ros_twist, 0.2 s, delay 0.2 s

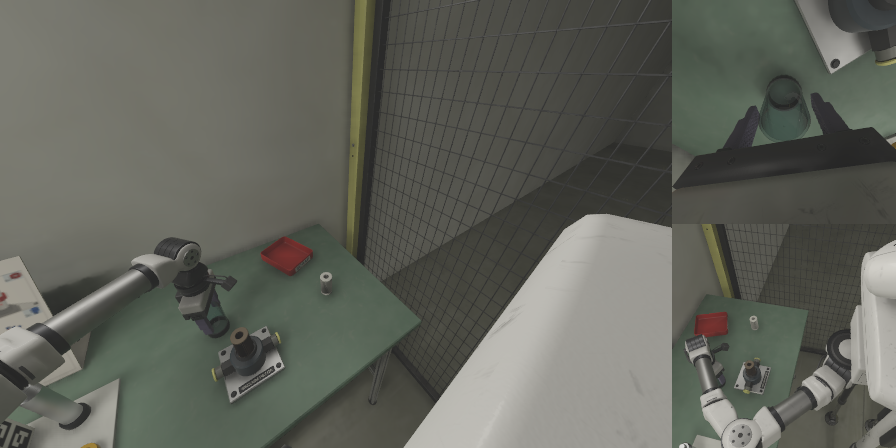R 720 -8 842, 0 0 -100, -90 44 0, 72. Base. Camera 239 -54 1393, 64 -50 -58, -62 -79 0

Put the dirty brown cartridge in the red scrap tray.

twist: {linear: {x: -0.049, y: -0.016, z: 0.214}, angular: {x: 0.00, y: 0.00, z: 0.00}}
gripper: {position: 0.072}
cmd_vel: {linear: {x: 0.000, y: 0.000}, angular: {z: 0.00}}
